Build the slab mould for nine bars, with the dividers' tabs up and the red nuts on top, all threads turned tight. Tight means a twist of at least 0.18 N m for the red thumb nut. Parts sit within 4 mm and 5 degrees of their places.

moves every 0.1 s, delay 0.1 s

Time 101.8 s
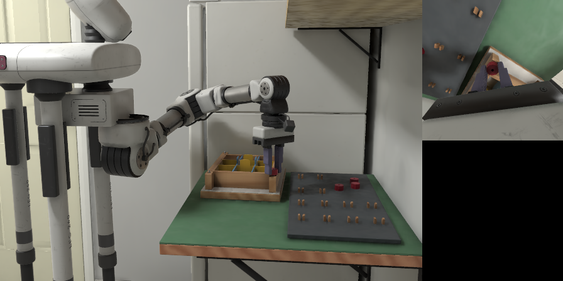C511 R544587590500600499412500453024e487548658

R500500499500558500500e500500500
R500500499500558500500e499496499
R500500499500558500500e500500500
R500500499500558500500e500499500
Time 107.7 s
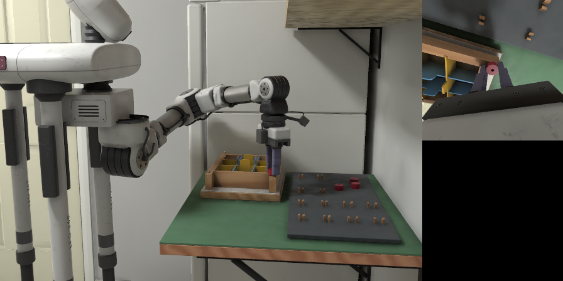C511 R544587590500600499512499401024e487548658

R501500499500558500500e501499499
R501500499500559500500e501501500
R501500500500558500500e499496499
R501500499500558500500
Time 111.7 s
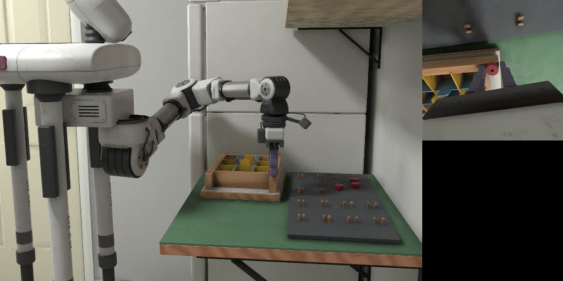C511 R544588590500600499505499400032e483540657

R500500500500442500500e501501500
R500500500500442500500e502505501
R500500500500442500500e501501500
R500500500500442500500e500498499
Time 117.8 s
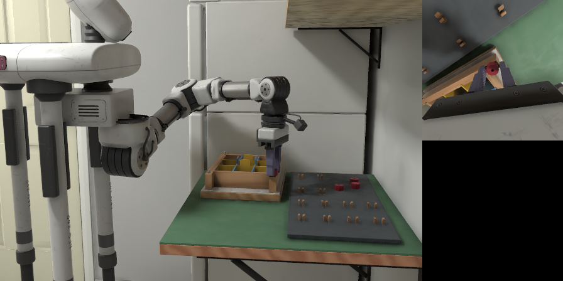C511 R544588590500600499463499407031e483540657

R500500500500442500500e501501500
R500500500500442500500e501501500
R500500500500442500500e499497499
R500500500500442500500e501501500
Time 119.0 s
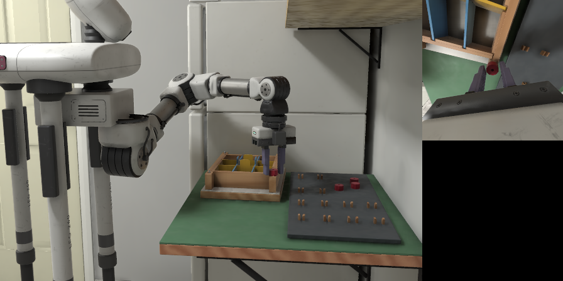C511 R544588590500600500595500530026e481535655

hold
R500500500500500500494
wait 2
R500500500500523500500
R500500500500545500500
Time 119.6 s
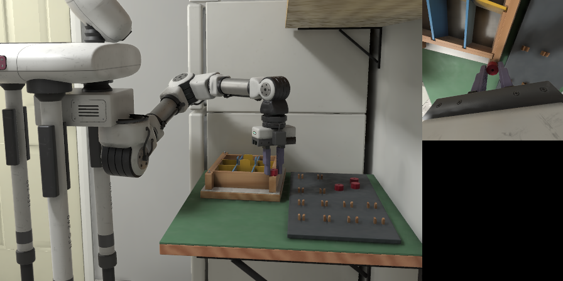C511 R544588590500600500596500526025e482536656

R500500500500553500500
R500500500500554500500e511526505
R500500500500554500500
R501500500500554500500e506512501
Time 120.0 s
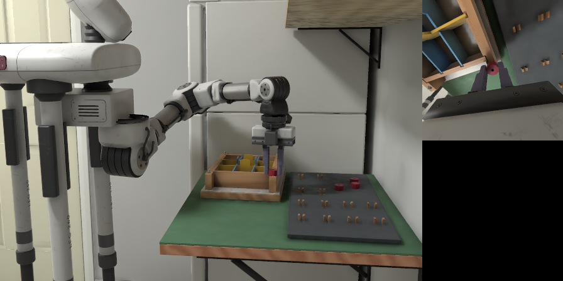C511 R544588590500600500591500459025e485544658

R501500500500554500500e502504500
R501500500500553500500e502504500
R501500500500553500500e501501500
R501500500500550500500
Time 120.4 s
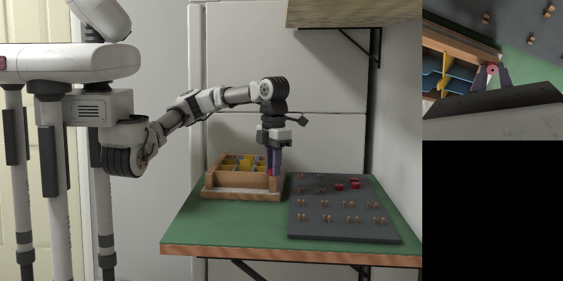C511 R544588590500600499524499403025e487549658

R501500500500532500500
hold
hold
R501500499500500500500
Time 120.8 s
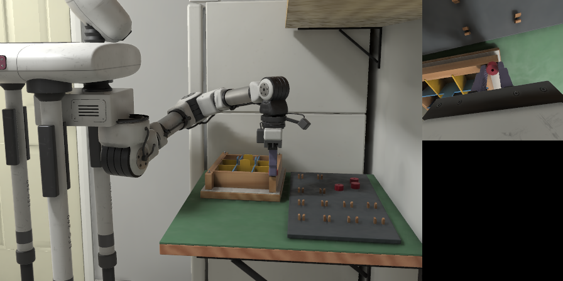C511 R544588590500600499485499401025e488551658

R501500499500503500500e498494499
R501500500500517500500e496488498
R501500500500532500500
R501500500500540500500e499495499
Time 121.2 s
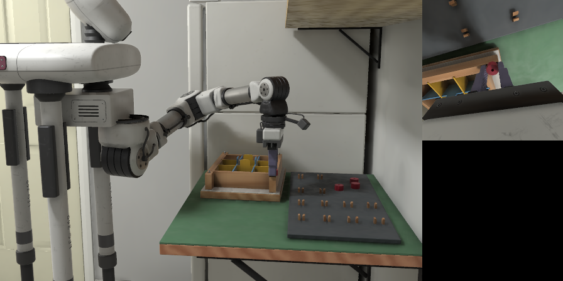C511 R544588590500600499468499405025e487549658

R501500500500542500500e499496499
R501500499500541500500
R501500499500539500500e500497499
R500500499500525500500
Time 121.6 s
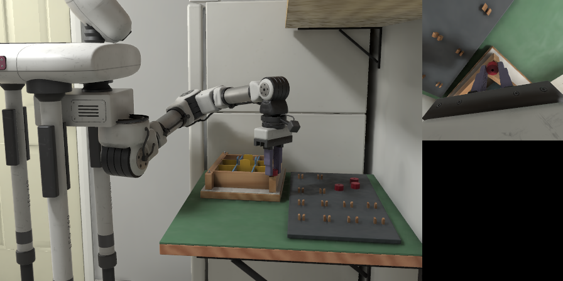C511 R544588590500600499419500441025e487548658

hold
Re499496499
hold
hold
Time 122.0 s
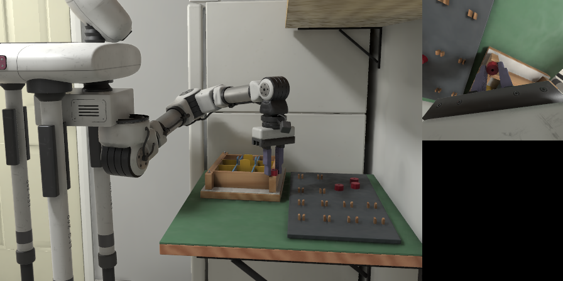C511 R544588590500600499411500454025e486547658

R500500499500517500500
R500500499500535500500e502503500
R500500499500541500500e500498499
R500500499500541500500
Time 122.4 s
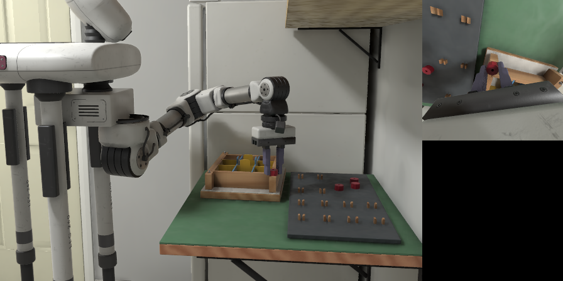C511 R544588590500600499401500485025e486548658

R500500499500542500500e501500499
R500500499500539500500e499496499
R500500499500524500500
R500500499500509500500
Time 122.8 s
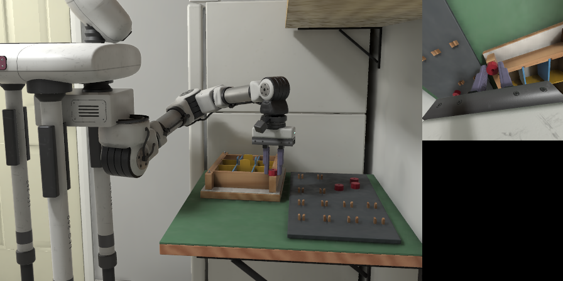C511 R544588590500600499407500537025e486548658

hold
hold
R500500499500517500500
R500500499500534500500e500499500
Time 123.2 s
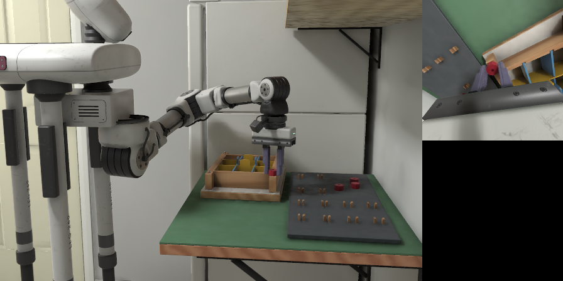C511 R544588590500600499411500545025e487548658

R500500499500541500500e499497500
R500500499500542500500e499496499
R500500499500542500500e499496499
R500500499500539500500
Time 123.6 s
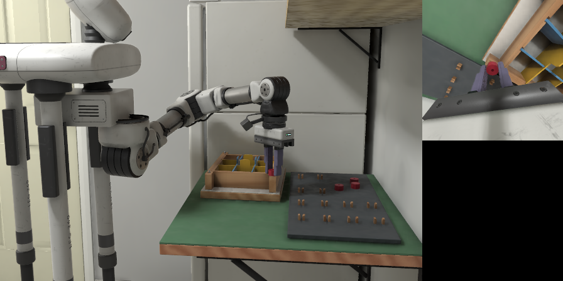C511 R544588590500600499448501586025e487548658

R500500500500524500500
R500500500500509500500
hold
hold
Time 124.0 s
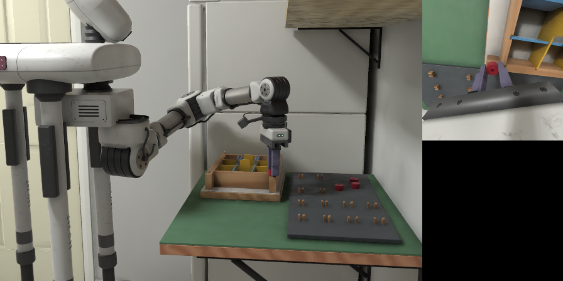C511 R544588590500600499484501599025e487550658

R500500500500516500500e497492499
R500500500500533500500e498494499
R500500500500540500500
R500500500500540500500
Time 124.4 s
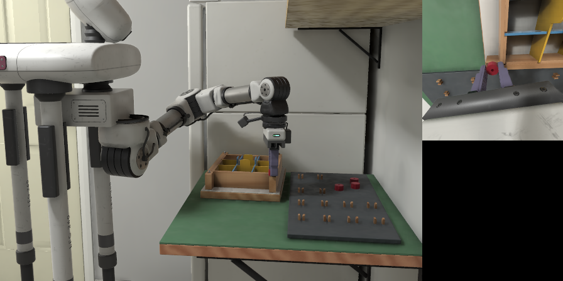C511 R544588590500600499508501600025e487548658

R500500500500540500500
R500500500500538500500
R500500500500524500500
hold
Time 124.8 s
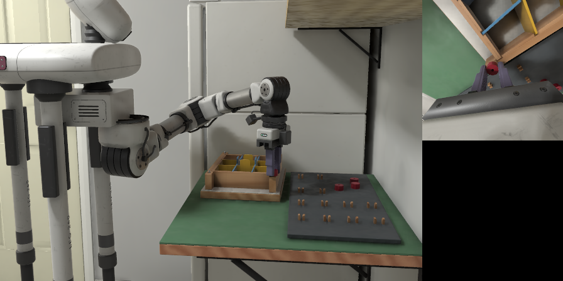C511 R544588590500600499565501576025e490555658

hold
hold
R500500500500501500510
R500500500500501500507
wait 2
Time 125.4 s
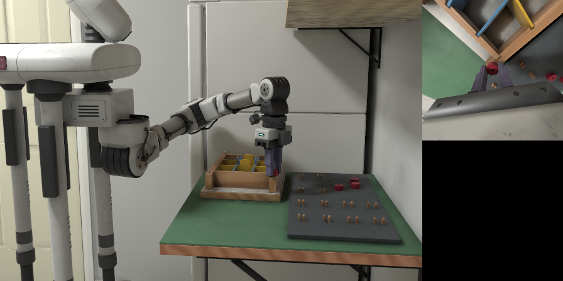C511 R544588590500600499568501574025e490555658

hold
hold
R500500500500487500500
R500500500500465500500e493484500
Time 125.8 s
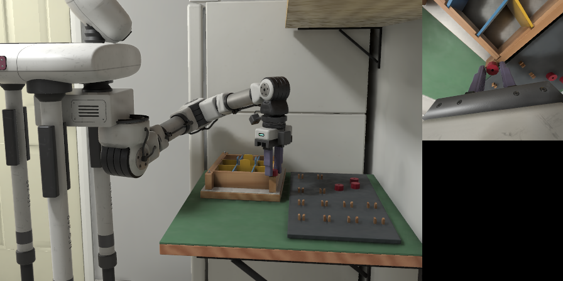C511 R544588590500600499562501578032e490555658

R500499500500450500500
R500500500500445500500
R500500500500444500500
R500500500500444500500e489476497
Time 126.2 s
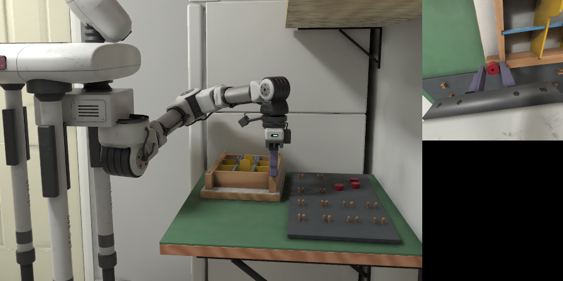C511 R544588590500600500488500599032e486545658

R499500500500444500500
R500500500500444500500e495491499
R500500500500445500500e497496500
R500500500500445500500e499500501
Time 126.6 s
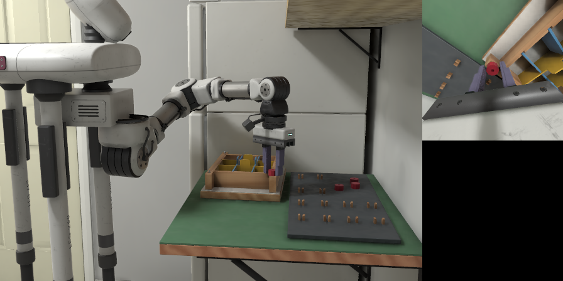C511 R544588590500600499425500566032e483540657

R500499500500444500500e500502501
R500500500500444500500e500502501
R500500500500444500500e501504501
R500500500500444499500e499499500
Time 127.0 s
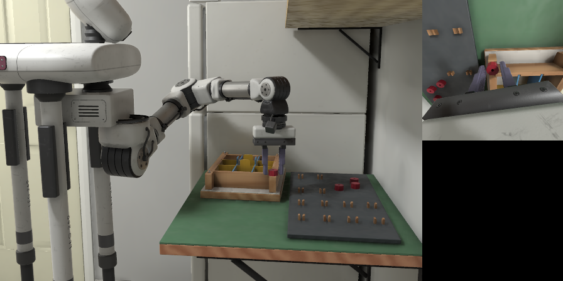C511 R544588590500600499402499478032e483540657

R501500500500444499500e500499500
R500500500500444500500e499498500
R500501500500444500500e501502500
R500500500500444500500e499497499
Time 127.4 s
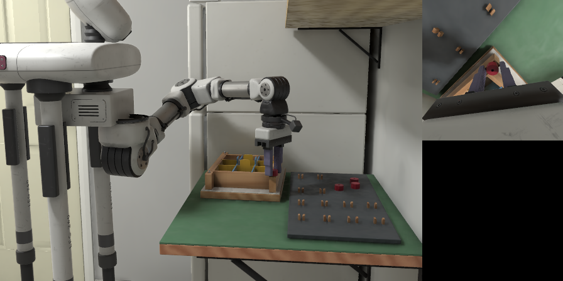C511 R544588590500600499451500413032e483540657

R500500500500445500500e500499500
R500500500500444500500e500500500
R500500500500444500500e500501500
R500500500500444500500e501503501
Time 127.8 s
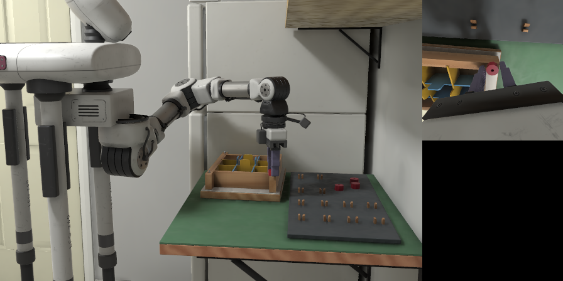C511 R544588590500600499522499402032e483539657

R500500500500444500500e499499500
R500500500500444500500e500499500
R500500500500457500494e501501500
R500500500500479500500
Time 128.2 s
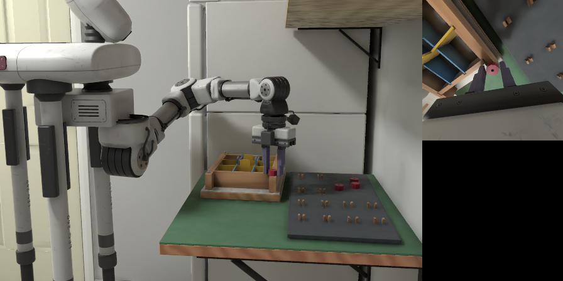C511 R544588590500600499586500449032e483539657

hold
hold
R500500500500500500494
hold
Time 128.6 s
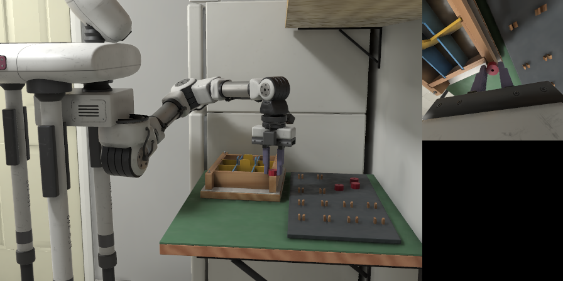C511 R544588590500600499591500459025e483539657

R500500500500500500494
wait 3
R500500500500518500500
R500500500500535500500
R500500499500542500500e509520503
R500500499500543500500
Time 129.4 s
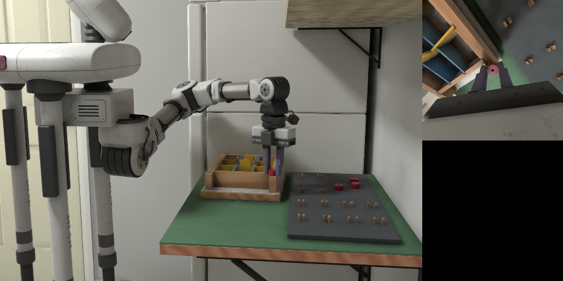C511 R544588590500600499578500438025e484542657

R500500500500543500500
R501500500500541500504e501501500
R501500500500526500500
R500500500500510500504
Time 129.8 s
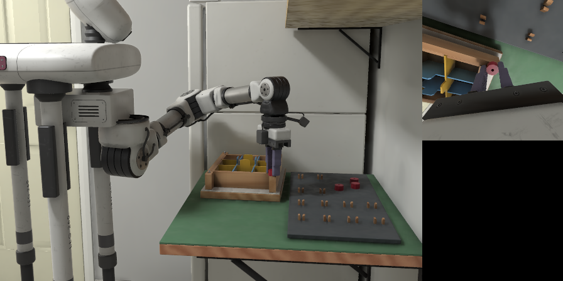C511 R544588590500600499528499404025e486547658

hold
hold
hold
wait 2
R500500500500514500500
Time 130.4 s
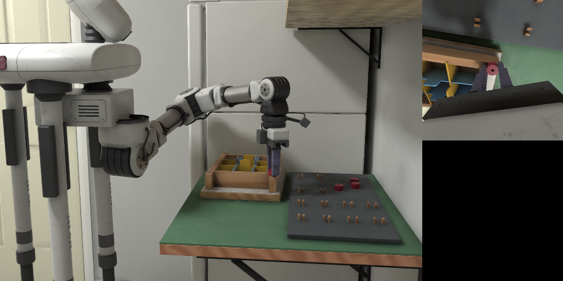C511 R544588590500600499521499402024e486547658

R500500500500525500500
R500500500500519500500
R500500500500508500504
hold
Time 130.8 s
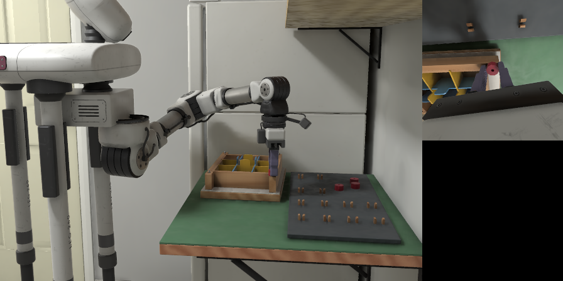C511 R544588590500600499499499400025e487549658

hold
R500500500500501500504
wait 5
R500500500500501500514
hold
hold
hold
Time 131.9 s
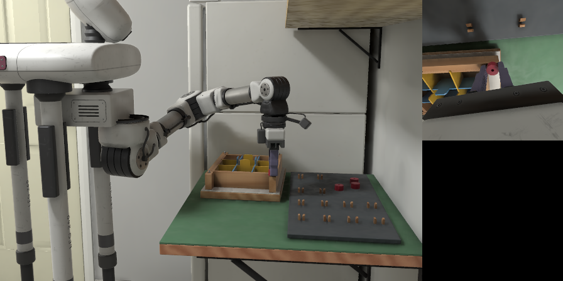C511 R544588590500600499498499400027e487549658

hold
hold
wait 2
R501489500
R505479501
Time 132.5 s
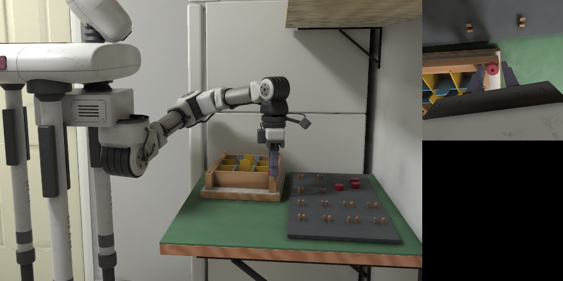C511 R544588590500600499497499400039e487549658

R520483505500496500500
R537494510500492500500
R548506514500489500500
R552514515500486500500
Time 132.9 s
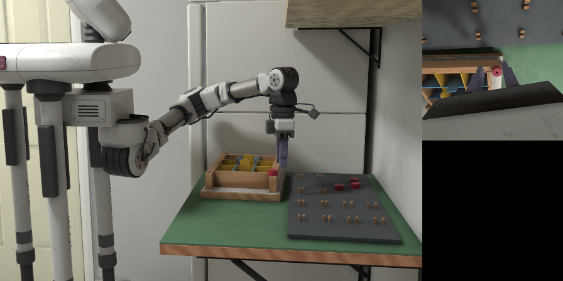C511 R555582593500600499505499400039e493546653

R554517515500485499500
R555518515501484499500
R554519515501485499500
R550519514500487499500
